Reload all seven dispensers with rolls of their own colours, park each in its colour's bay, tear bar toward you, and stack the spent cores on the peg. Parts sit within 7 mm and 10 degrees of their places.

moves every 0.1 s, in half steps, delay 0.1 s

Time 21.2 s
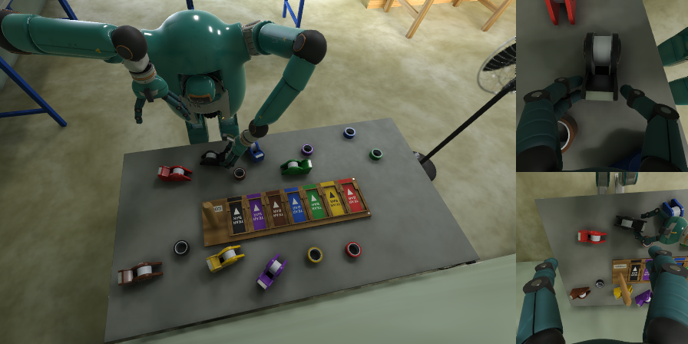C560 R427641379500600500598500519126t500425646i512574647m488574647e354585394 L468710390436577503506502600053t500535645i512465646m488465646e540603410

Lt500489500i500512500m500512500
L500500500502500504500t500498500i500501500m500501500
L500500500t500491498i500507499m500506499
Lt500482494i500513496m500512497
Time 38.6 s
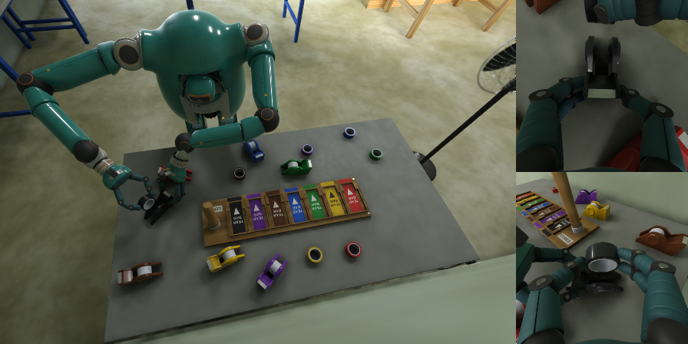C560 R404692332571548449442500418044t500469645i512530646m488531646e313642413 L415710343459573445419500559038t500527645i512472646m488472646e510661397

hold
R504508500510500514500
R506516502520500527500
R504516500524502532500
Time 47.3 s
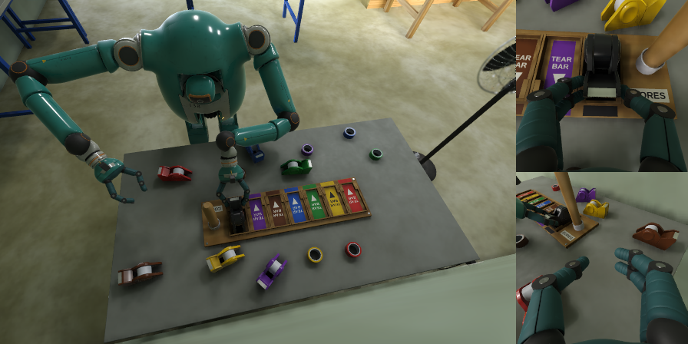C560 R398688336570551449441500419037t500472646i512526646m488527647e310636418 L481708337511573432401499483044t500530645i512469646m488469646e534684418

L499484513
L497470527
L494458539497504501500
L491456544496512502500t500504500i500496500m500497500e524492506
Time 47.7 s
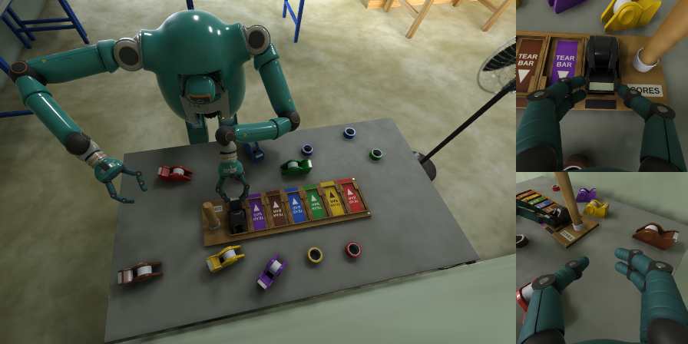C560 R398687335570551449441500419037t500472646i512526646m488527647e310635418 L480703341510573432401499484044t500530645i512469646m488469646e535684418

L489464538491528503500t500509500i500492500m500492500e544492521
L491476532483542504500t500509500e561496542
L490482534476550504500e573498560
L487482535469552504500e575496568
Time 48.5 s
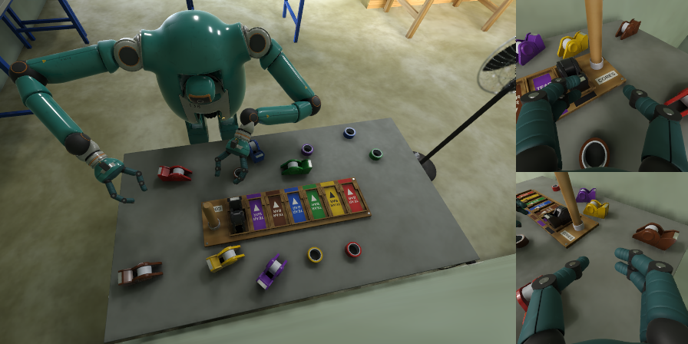C560 R398687336570551449441500419037t500472646i512526646m488527647e310635418 L474691357462543418411505545061t500540645i512461646m488461646e558682438

L468494534460544500500
L460496532462542499500
L454500530466540497500
L451506528470540495500
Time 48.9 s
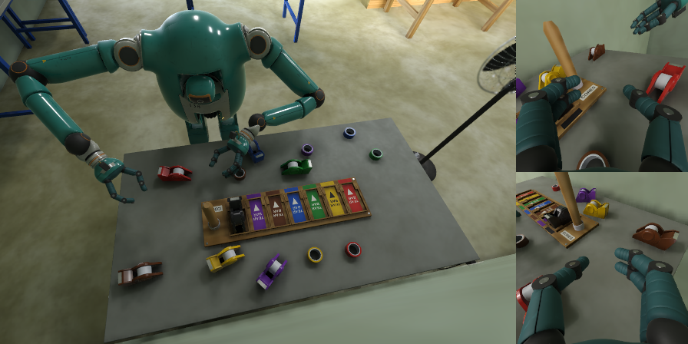C560 R398687336570551449441500419037t500472646i512526646m488527647e310635418 L464690365434519427432526569061t500540645i512461646m488461646e564682450

L453506524478542493500
L457504522486544489500
L466504516496544483500
L476504511506542480500
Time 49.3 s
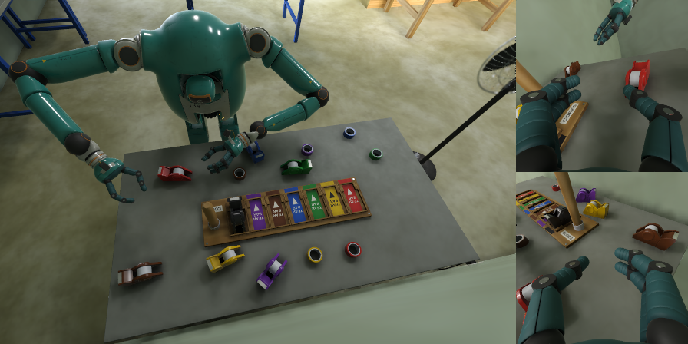C560 R398687336570551449441500419037t500472646i512526646m488527647e310635418 L454691371415518450459539583061t500540645i512461646m488461646e566669438

L490502508509538479500
L504500505511534479500e484360430
L511498505512536477500
L526498505514540471500e459362445
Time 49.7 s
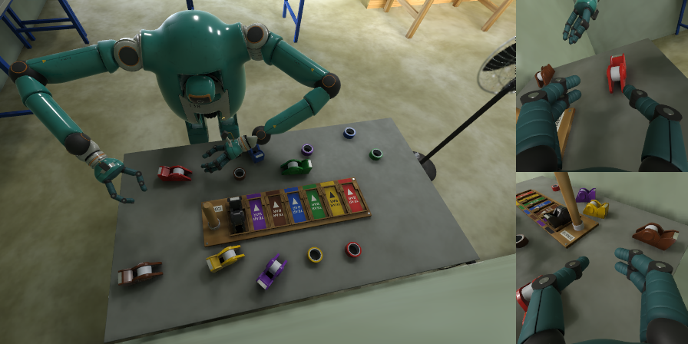C560 R398687335570551449441500419037t500472646i512526646m488527647e310635418 L453692373409532473486537592061t500540645i512461646m488461646e565646425

L540498504516546465500
L556498505514550464500
L567498507513552465500
L581502512510554466500
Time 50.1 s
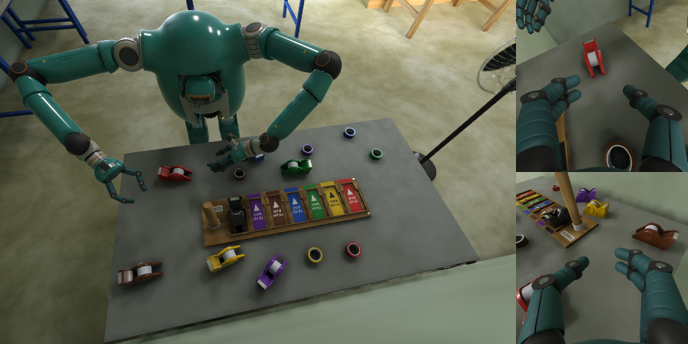C560 R398688336570551449441500419037t500472646i512526646m488527647e310635418 L465692376419558513532524592061t500540645i512461646m488461646e553615414

L594504513506554468500
L606506514504556472500
L611510517504558476500
L612512518506556480500
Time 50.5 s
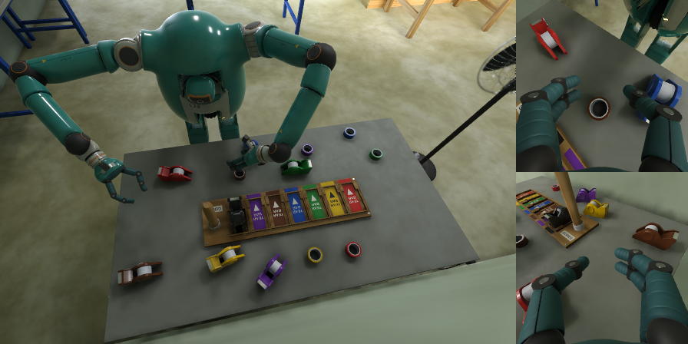C560 R398688336570551449441500419037t500472646i512526646m488527647e310635418 L489694379445572543569510572061t500540645i512461646m488461646e547611411

L603512517506552483500
L578510512507542490500
L549508508506528494500
L523506505504514498500
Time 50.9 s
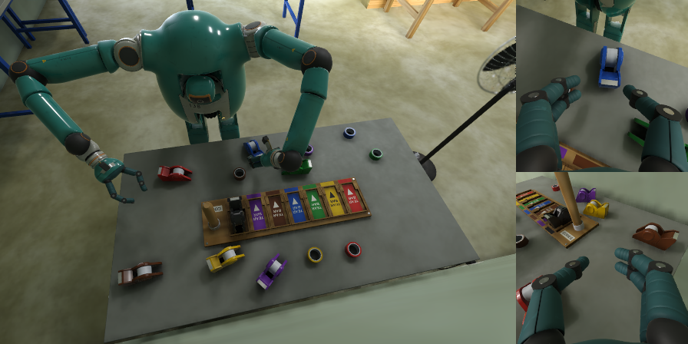C560 R398688336570551449441500419037t500472646i512526646m488527647e310635418 L507695382467573559587500548061t500540645i512461646m488461646e544613408

hold
hold
hold
hold
hold
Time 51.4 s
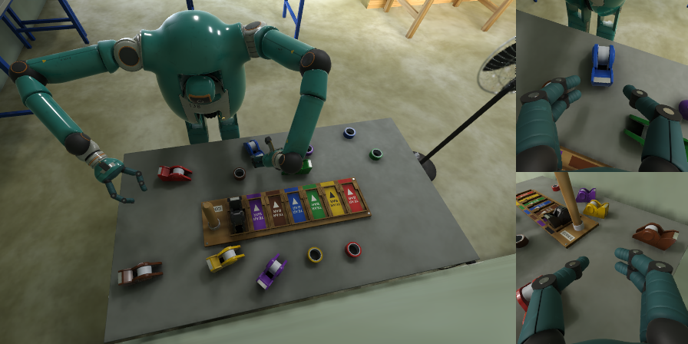C560 R398687336570551449441500419037t500472646i512526646m488527647e310635418 L508696383468573560588500547061t500540645i512461646m488461646e544613408

hold
L497502501
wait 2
L499502502
L496516509
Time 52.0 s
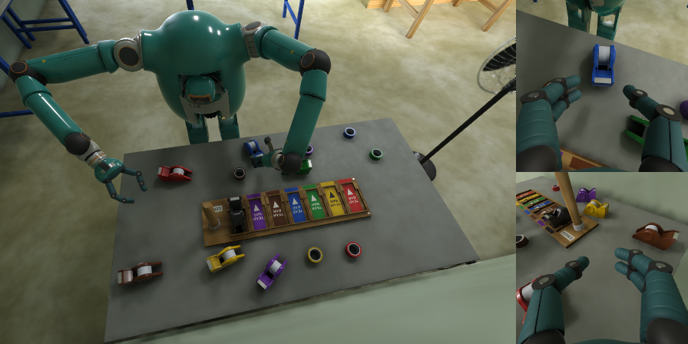C560 R398688336570551449441500419037t500472646i512526646m488527647e310635418 L508696383468573560589500547061t500540645i512461646m488461646e544614408

L492534519500502500500
L489550528
L487554532t500496500i500504500m500504500
L487546532t500488500i500512500m500512500
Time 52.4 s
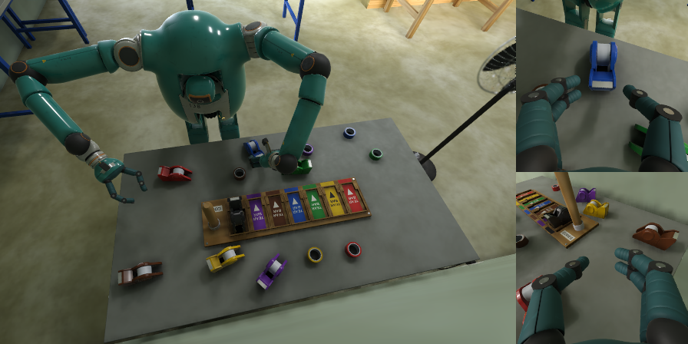C560 R398688336570551449441500419037t500472646i512526646m488527647e310635418 L506704387469573561589500546061t500540645i512461646m488461646e544616407

L488532526t500488500
L493516515t500488500i500512500m500512500
Lt500497500i500503500m500502500
Lt500489497i500508498m500508498
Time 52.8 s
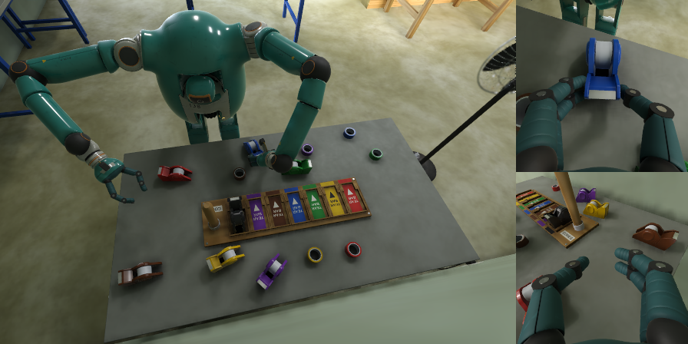C560 R398687336570551449441500419037t500472646i512526646m488527647e310635418 L504710392469573561589500546041t500530646i512472647m488472647e545619407

L500502500t500479493i500515496m500515496
L500498500t500476491i500518495m500518495
L500480500498502499500t500475490i500520494m500520494
L502456501497506501500t500475491
L507428504492520502500
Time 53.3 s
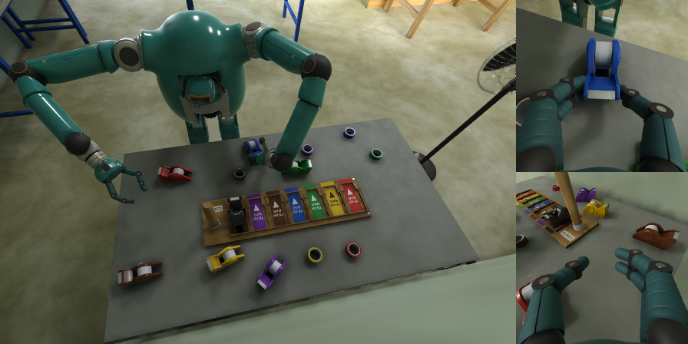C560 R398688335570551449441500419037t500472646i512526646m488527647e310635418 L504705392470574561590500544038t500527645i512472646m488472646e546615409

R500500500 L511406509486534500500
L516392513484550499500
L519390515483562501500
L517400511484570502500
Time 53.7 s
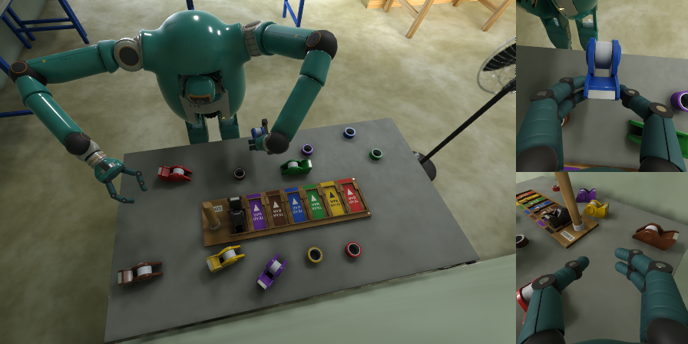C560 R398687335570551449441500419037t500472646i512526646m488527647e310635418 L507686394488580558599504516038t500527645i512472646m488472646e546603414

L516414505487570501500
L510434499490570501500
L506450494492572502500
L502464489493572503500e480472506
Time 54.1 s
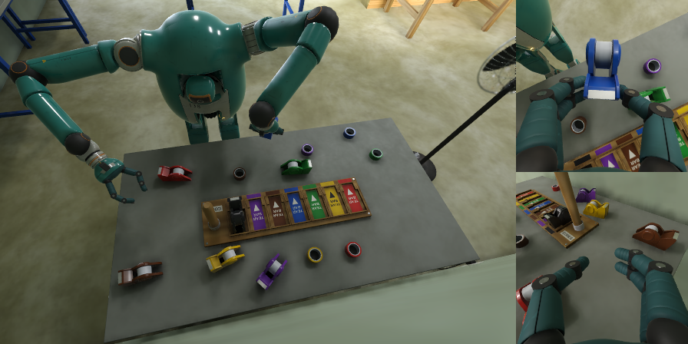C560 R398688335570551449441500419037t500472646i512526646m488527647e310636418 L511669395516586548593504462038t500527645i512472646m488472646e544591420

L497472486496572502500
L492480483499572502500
L487488480501574503500
L482496476502574504500
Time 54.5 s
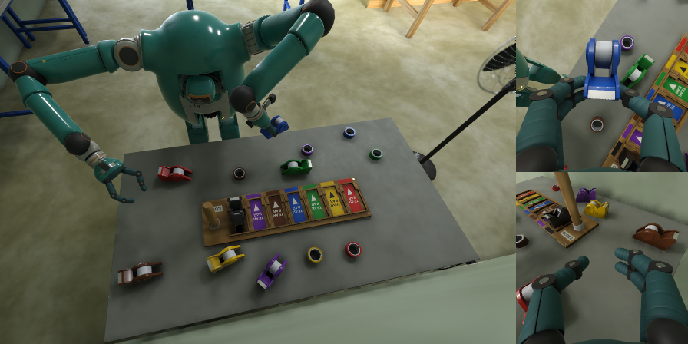C560 R398688335570551449441500419037t500472646i512526646m488527647e310635418 L511664391537588531559504419038t500527645i512472646m488472646e540586420

L479500474504574505500
L472504473504574505500
L468506472504574505500e485496493
L464506472503576507500
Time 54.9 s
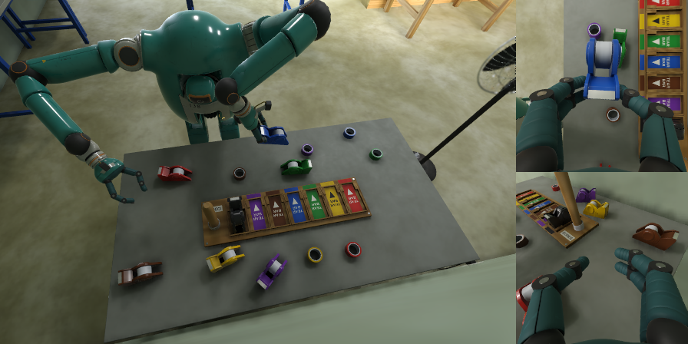C560 R398688335570551449441500419037t500472646i512526646m488527647e310635418 L505664385546589509506507400038t500527645i512472646m488472646e537586418

R502500501500498500500t500496500i500504500m500504500 L456504472501576506500
R511498502502494508500t500491500i500509500m500508500 L452506471501574506500
R521496504504488519500t500492500 L448508473500574504500
R536492507507476533500e523490458 L447512475498574503500e496504495
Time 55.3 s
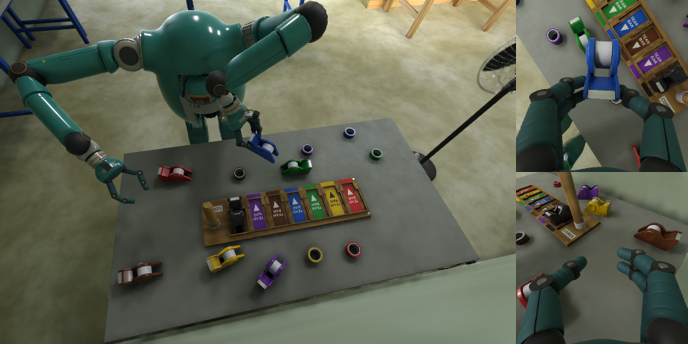C560 R400687336569556453445497416050t500466646i512532647m488532647e311635416 L494666377539590482445507417038t500527645i512472646m488472646e535587416

R548492510509466544500 L443516477497574505500e494506494
R555490512510458547500 L437524480494574506500
R558494514513456546500 L434534484491574506500
R556486517514464538500 L432540487487572506500
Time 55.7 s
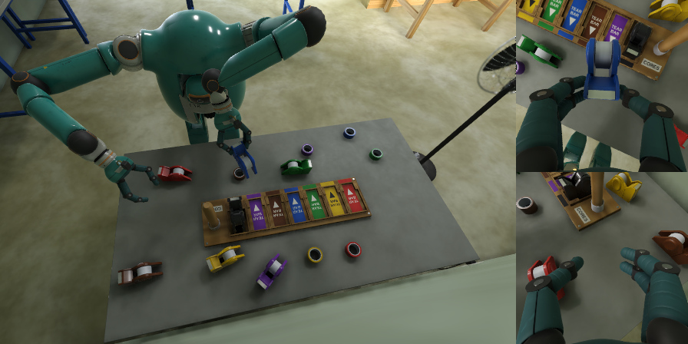C560 R410686338558577474470490405053t500464646i512535646m488534647e318636405 L482670372523590463412503453038t500527645i512472646m488472646e534589414

R552482527514478526500 L429550492484570506500
R554476545515508514500 L426568500481570504500e494544470
R561476556515530510500 L427584505478568505500e491560463
R568504554515526524500 L430596512478564505500e488584456
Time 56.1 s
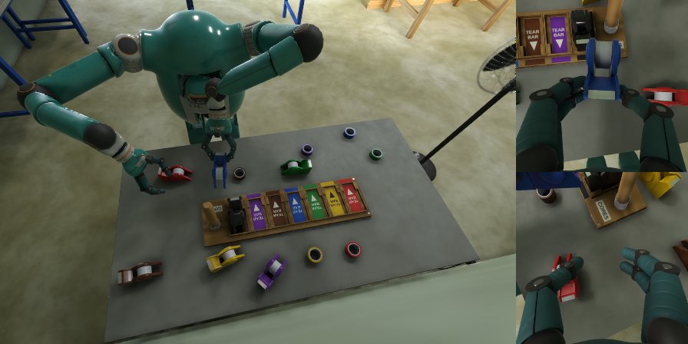C560 R422682346545588486477496403053t500464646i512535646m488534647e330635392 L465682370496584447400498505038t500527645i512472646m488472646e534597409

R575540542518512545500 L435602515478556505500e488600456
R579560532522500557500 L449594512481544504500e487598465
R572562528523494560500 L464576508483530504500e489584476
R555552526519492551500 L480560506489516502500e493566486
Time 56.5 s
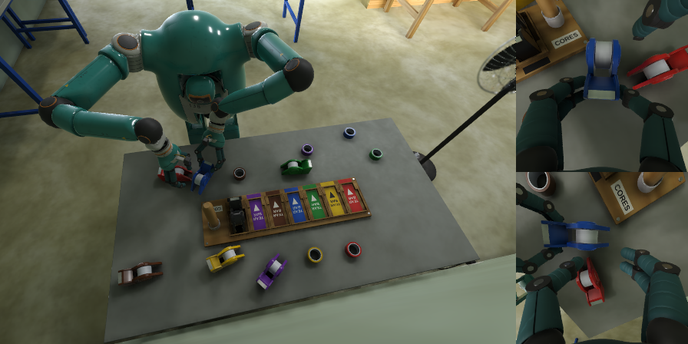C560 R437691355512599497471500404053t500464646i512535646m488534647e353635377 L452702372472575441409499542038t500527645i512472646m488472646e531616400

R536532518513494532500 L493544503
R518514509505498515500 L499522502
L500510500
R501502498500500500500
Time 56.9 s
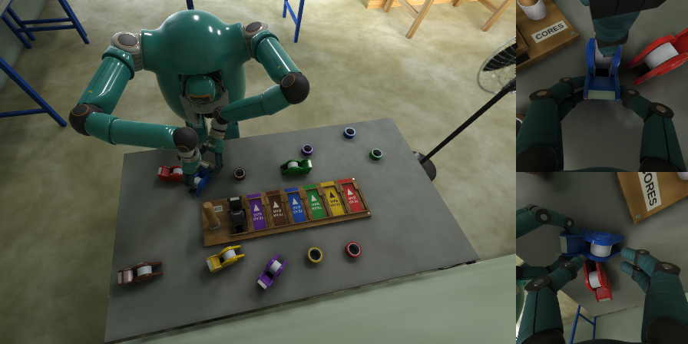C560 R443697358490599504473502404053t500464646i512535646m488534647e376636371 L450710373469573439411500546038t500527645i512472646m488472646e529626398

hold
R500500500
R500504500
R500524496
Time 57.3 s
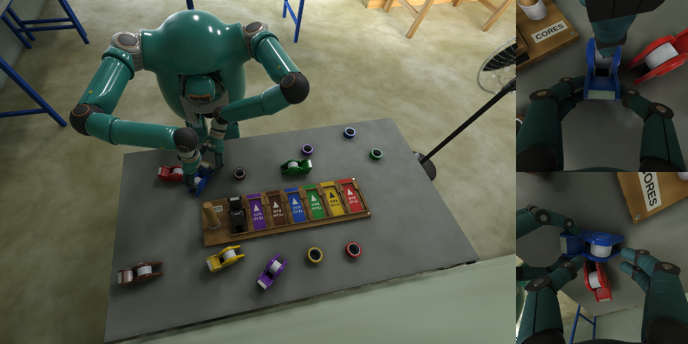C560 R443697358491599505473502404053t500464646i512535646m488534647e376636371 L450710373468573439411500546038t500527645i512472646m488472646e530626398

R503546492
R502554494
R500550496
R495534492
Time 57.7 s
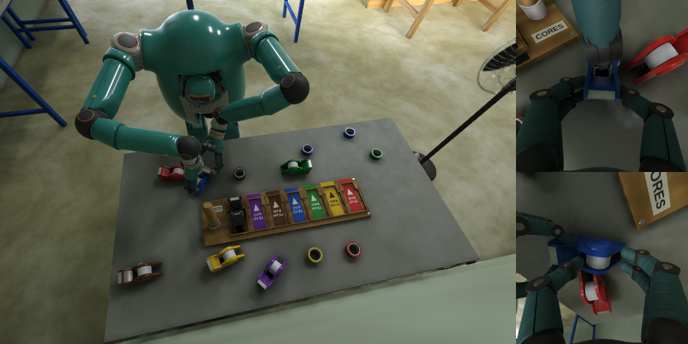C560 R444706357491599505473502404053t500464646i512535646m488534647e377640371 L450710373468573439411500546038t500527645i512472646m488472646e530626398

R490516482t500504500i500496500m500495500
R488510478t500505500i500495500
R486514477t500501500m500495500
R485518476i500495500m500495499
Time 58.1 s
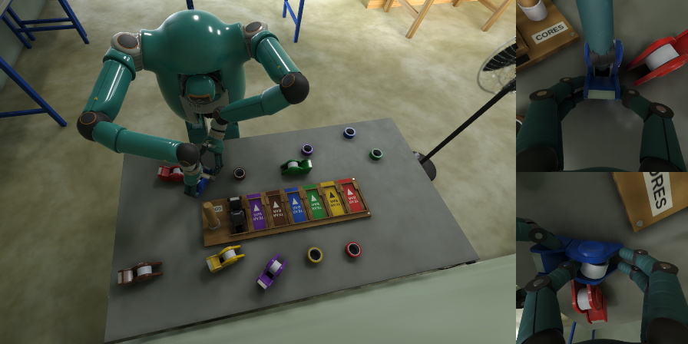C560 R441711353491599505473502404050t500463646i512531646m488530647e376644372 L450710373468573439411500546038t500527645i512472646m488472646e529626398

R486518477i500495500
R489514481t500507498i500497499m500496499
R491508485t500508498i500498499m500497499
R495504490t500509498i500497499m500495499
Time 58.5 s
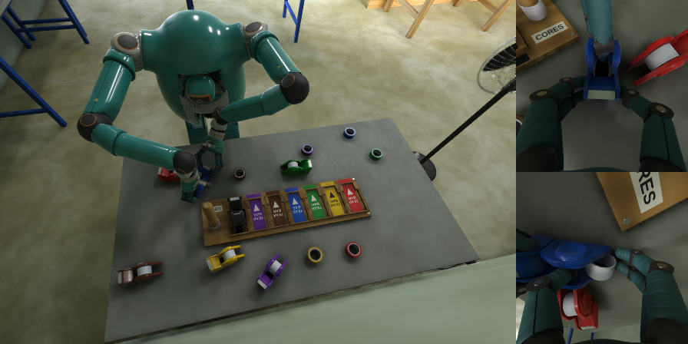C560 R439714349491599505473502404043t500466645i512527646m488526646e375645372 L450710373469573439411500546038t500527645i512472646m488472646e529626398

R499500494t500508499i500495499m500495499
R499486494t500507499m500494499
R496470488t500508499i500495500m500492499
R493450486t500508498i500495499m500490498e497466498
